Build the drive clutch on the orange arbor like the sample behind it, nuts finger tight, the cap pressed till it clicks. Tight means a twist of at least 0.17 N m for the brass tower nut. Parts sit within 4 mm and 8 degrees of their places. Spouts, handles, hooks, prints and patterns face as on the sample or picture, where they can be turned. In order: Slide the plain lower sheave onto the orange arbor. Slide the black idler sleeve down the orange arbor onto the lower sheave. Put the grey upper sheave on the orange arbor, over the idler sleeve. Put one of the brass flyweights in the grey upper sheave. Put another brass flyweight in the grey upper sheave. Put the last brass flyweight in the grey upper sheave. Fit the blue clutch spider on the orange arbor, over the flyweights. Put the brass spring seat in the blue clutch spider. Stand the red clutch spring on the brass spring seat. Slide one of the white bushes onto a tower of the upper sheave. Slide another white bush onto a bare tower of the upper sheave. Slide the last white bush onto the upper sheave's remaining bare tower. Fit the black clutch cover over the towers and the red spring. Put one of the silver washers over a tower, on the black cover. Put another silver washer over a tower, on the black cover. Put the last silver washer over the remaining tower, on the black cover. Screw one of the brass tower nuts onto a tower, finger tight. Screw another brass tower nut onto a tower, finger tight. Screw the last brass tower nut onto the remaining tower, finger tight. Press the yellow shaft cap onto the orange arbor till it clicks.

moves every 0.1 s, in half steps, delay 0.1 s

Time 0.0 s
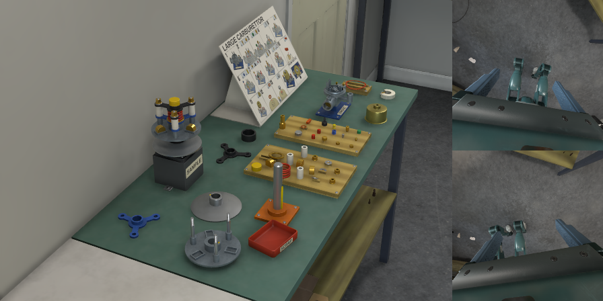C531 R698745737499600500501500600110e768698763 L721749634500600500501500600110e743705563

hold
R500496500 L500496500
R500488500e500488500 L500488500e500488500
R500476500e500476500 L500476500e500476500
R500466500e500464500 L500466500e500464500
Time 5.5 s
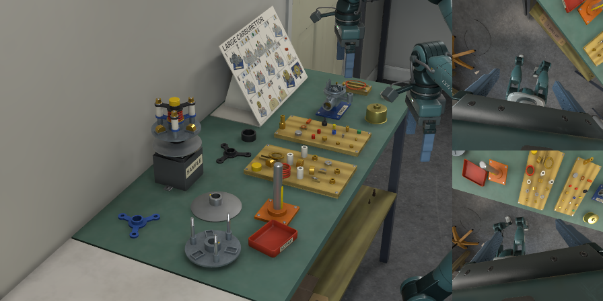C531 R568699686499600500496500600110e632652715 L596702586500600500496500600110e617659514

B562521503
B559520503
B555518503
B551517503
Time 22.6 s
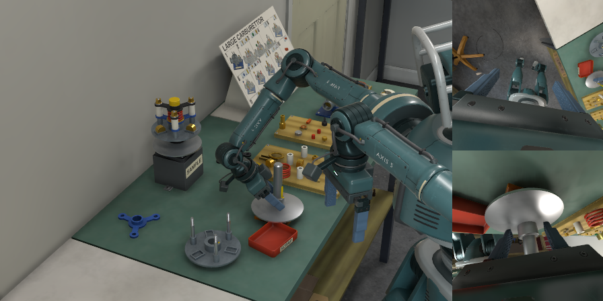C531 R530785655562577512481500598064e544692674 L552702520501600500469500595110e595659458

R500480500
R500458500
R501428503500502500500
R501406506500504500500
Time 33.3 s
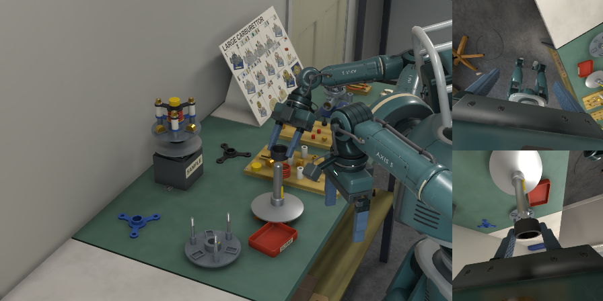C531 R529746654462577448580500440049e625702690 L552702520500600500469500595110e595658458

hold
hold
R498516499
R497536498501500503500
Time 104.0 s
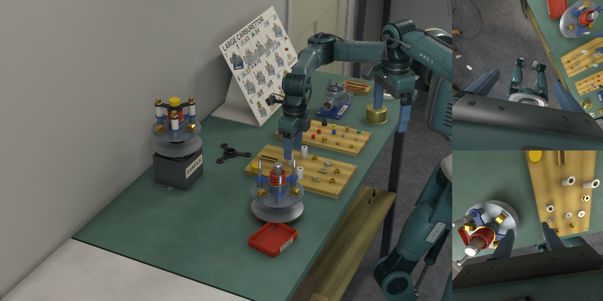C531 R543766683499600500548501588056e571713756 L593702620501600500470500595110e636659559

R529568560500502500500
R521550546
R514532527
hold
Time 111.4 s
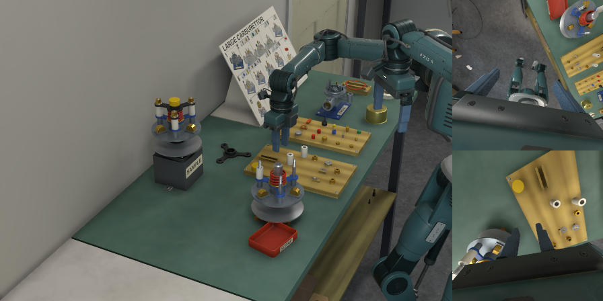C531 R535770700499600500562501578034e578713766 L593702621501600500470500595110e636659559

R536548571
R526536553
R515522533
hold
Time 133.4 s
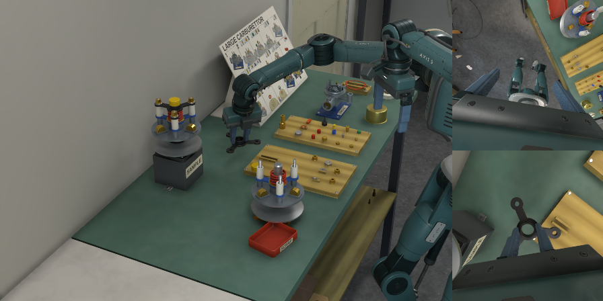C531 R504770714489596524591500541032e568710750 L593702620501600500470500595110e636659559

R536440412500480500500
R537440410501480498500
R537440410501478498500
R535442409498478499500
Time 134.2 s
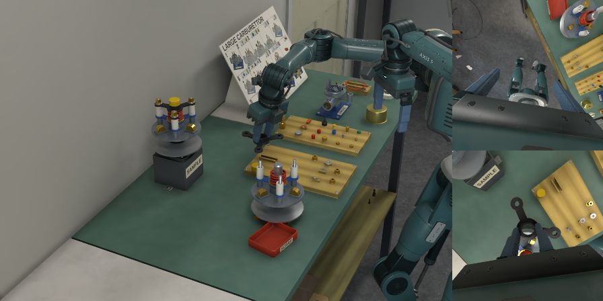C531 R521747674482596519573500568032e562701732 L593702620501600500470500595110e636659559

R540490398500476500500
R536494412500478500500
R527496434498484499500
R517498461498490499500
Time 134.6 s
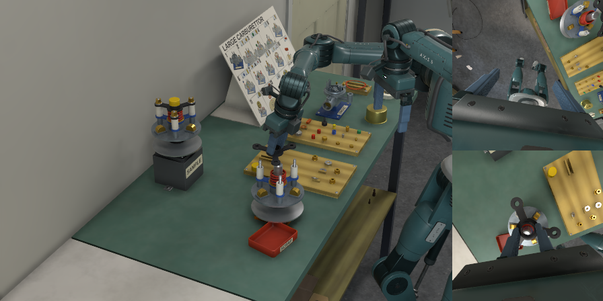C531 R528745656479596516561500579032e561700719 L593702620501600500470500595110e636659559

R506500483
hold
R499500502
hold
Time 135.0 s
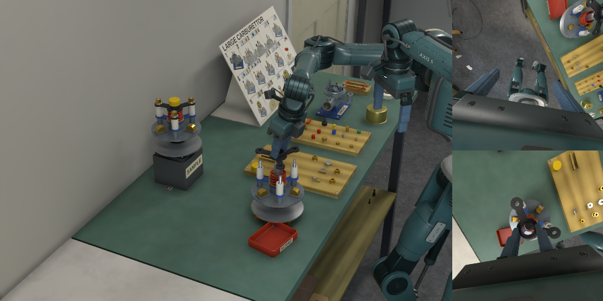C531 R529745653479597516560500580032e561700718 L593702620501600500470500595110e636659559

R500510500
R500526500
R501536503500502500500
R499530502
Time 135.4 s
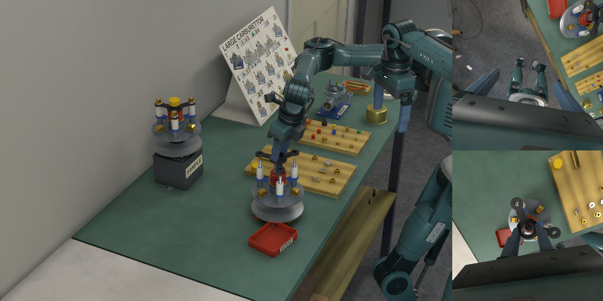C531 R529750654479597516560500580032e561702718 L593702620501600500470500595110e636659559

R500526500
R501528498
R500530500
R500526500
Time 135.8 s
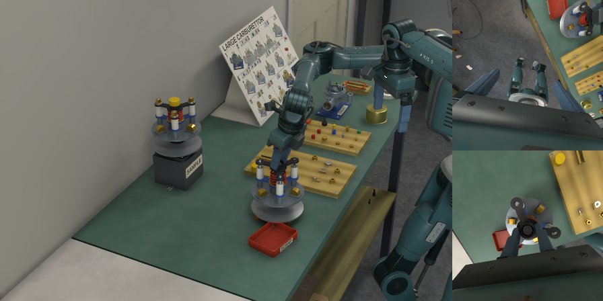C531 R529756654479597516561500580032e561705718 L593702620501600500470500595110e636659559

R500518500
R500508500
hold
hold
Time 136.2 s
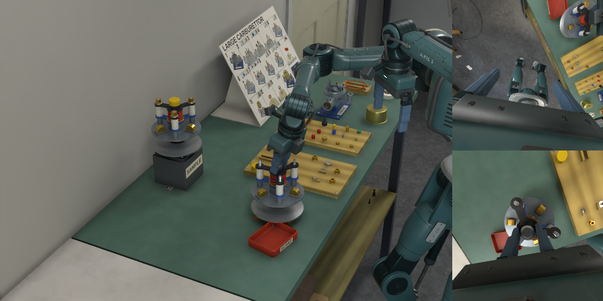C531 R529758654479597515561501579032e561706718 L593702621500600500470500595110e636659559

R500504500501500498513
hold
R500502500
hold
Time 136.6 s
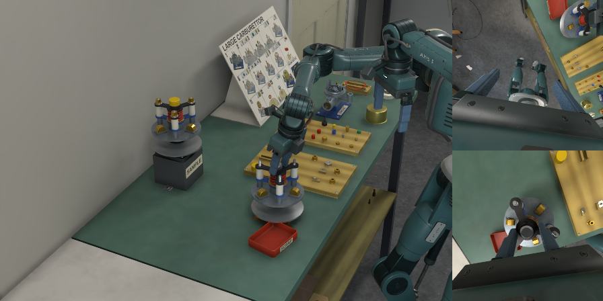C531 R529758654479597515561500579045e561706718 L593702621500600500470500595110e636659559

R500500500
R500484500
R502466501498502499500
R513454513493514493500
R529456530486528484500
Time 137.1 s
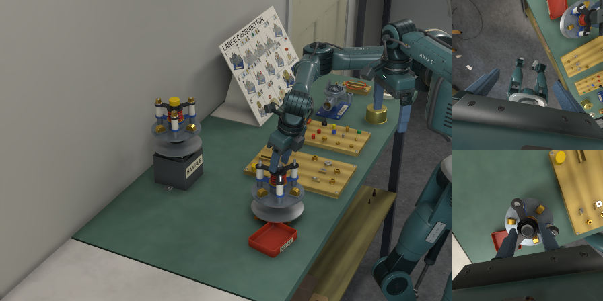C531 R530754654481597515562501578045e561704720 L593702620501600500470500595110e636659559

R539472543477542476500
R548492548469550474500
R548508551465554476500
R547514550463554480500
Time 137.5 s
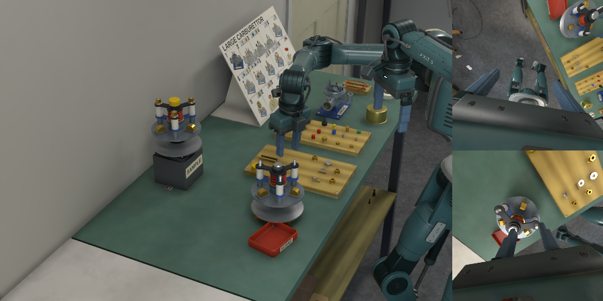C531 R538749663499600499584501555045e563707738 L593702620501600500470500595110e636659559

R546530547461554483500
R543548548459554486500
R541564549459554491500
R537570546459552494500
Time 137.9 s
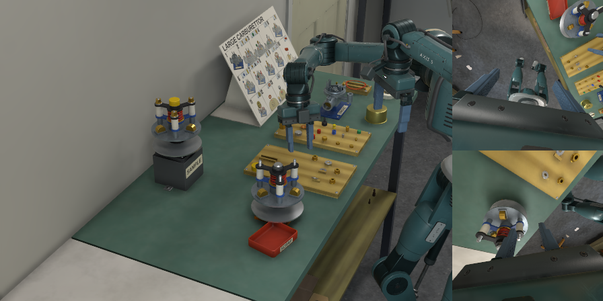C531 R548757674504595468599502516045e577716764 L593702620501600500470500595110e636659559

R534572547461550499500
R532572548460550504500
R530568547461550509500
R525562544465546511500
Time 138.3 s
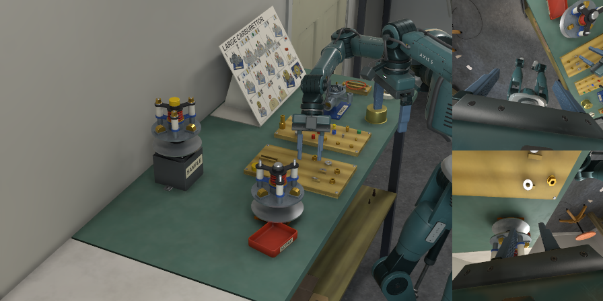C531 R555773684486581443598501478045e599716784 L593702620501600500470500595110e636659559

R519546533473534509500
R514530523482522506500
R505512510491510504500
R501504503
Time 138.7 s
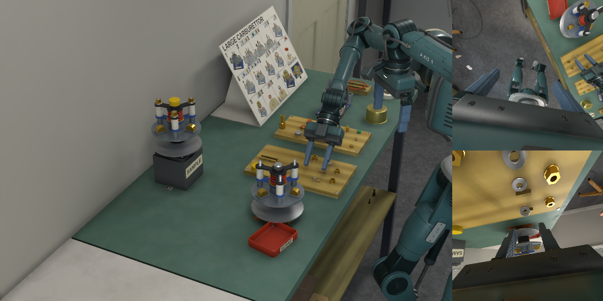C531 R560782691468569435590501457045e607713789 L593702620501600500470500595110e636659559

hold
hold
R500510500509502496490
R501522498516502493500
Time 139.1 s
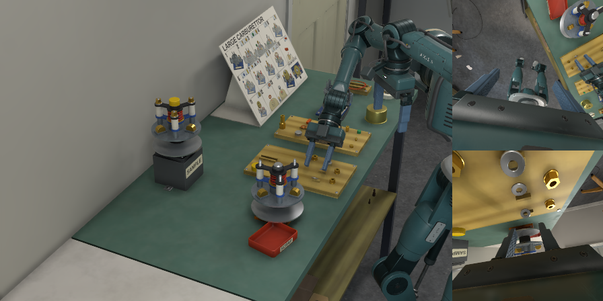C531 R560782691468569435590501456045e607713789 L593702620501600500470500595110e636659559

R501532498514502492500
R500538500511502493500
R502532501508500495500
R500522500
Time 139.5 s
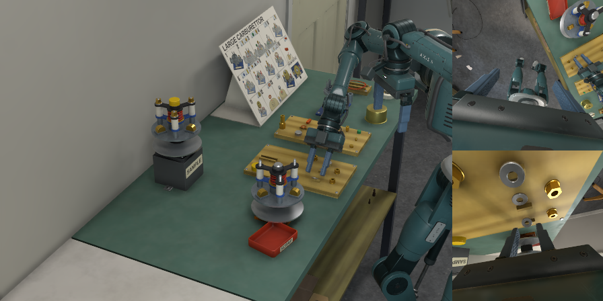C531 R560789690471577443589500455035e603718786 L593702620501600500470500595110e636659559

R500512500
hold
hold
hold
hold
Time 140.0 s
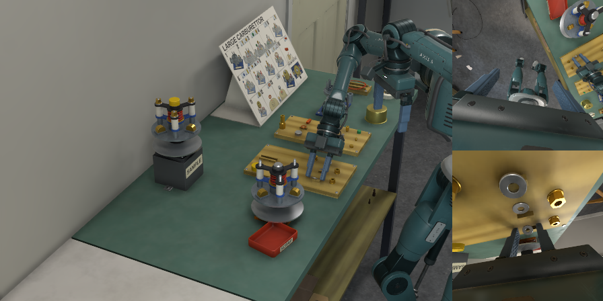C531 R560791690471577443589501455035e603719786 L593702620501600500470500595110e636659559

hold
hold
hold
R501498498500500500478
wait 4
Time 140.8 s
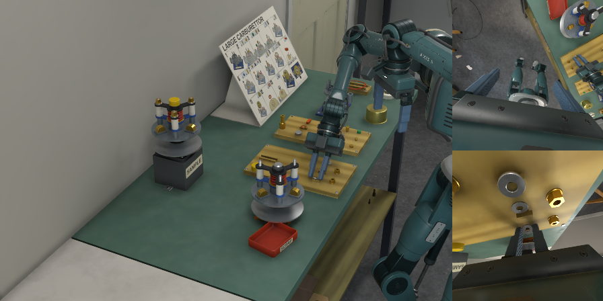C531 R560791690471577443589501455020e603719786 L593702620501600500470500595110e636659559

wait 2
R500496500500500500504
R498488499
R497474498503500499500
R491456488506498499500
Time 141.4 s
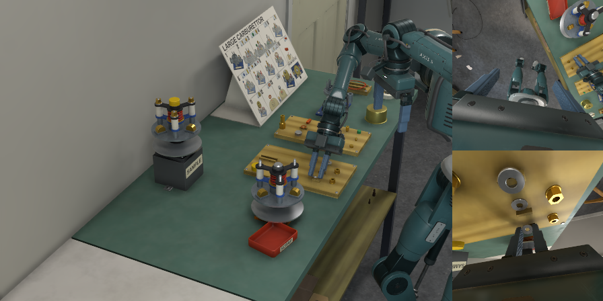C531 R560788690471577444589501455021e603718786 L593702620501600500470500595110e636659559

R484436473509496496500e472492485
R479424459514492492500
R472422450518490490500
R470426446520490491500
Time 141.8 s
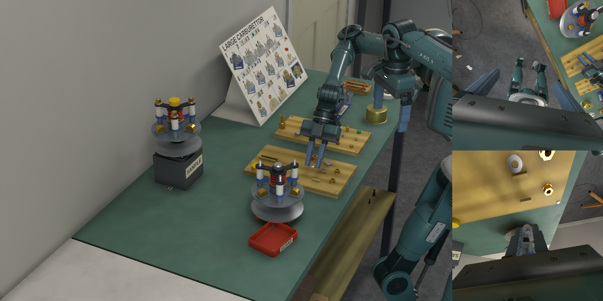C531 R555773682478584450592501460021e593718780 L593702620500600500470500595110e636659559

R468426445520490491500
R468426445521490492500
R468424445521490492500
R466432441523488493500
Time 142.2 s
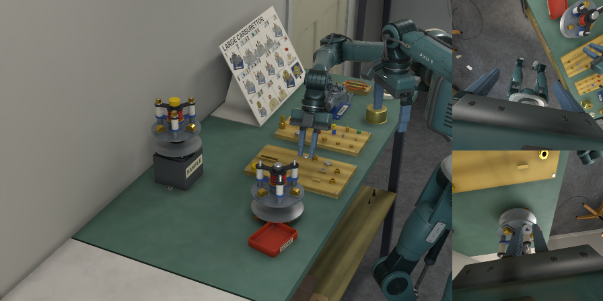C531 R548757670486592463594500467021e576717763 L593702620501600500470500595110e636659559

R463448435526488492500
R458468427529486492500e439462373
R452486421530486493500
R451496420530486493500
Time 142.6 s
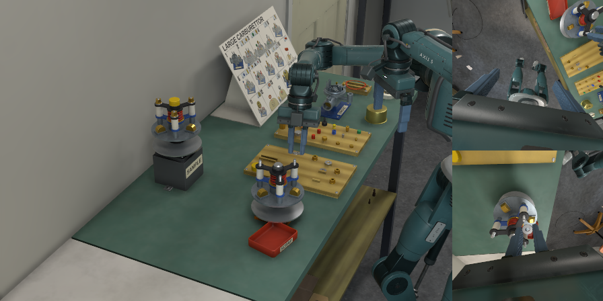C531 R539749655495598482597500477021e563710736 L593702620501600500470500595110e636659559

R451500423529484495500
R458502434525486497500
R468504452520492498500
R480504471512496500500
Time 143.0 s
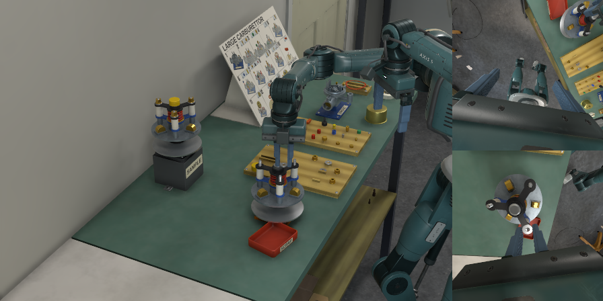C531 R531749641501600502599500486021e561705709 L593702620501600500470500595110e636659559

R490502489
hold
hold
hold
